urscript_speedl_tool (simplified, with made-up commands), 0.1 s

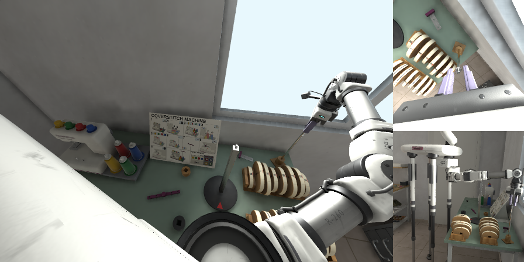R 518 430 435, -1 100 0, 65 1 76, 24. Base. Head 29 46. Camera 1479, 0 72 70, 100 0 0

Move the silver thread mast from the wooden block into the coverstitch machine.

speedl(in_tool([0.000, 0.000, 0.000, 0.00, 0.00, 0.00]), a=5)
rq_move(255)
set_base([0.000, 0.000, 0.00])
set_head([0.00, 0.00])
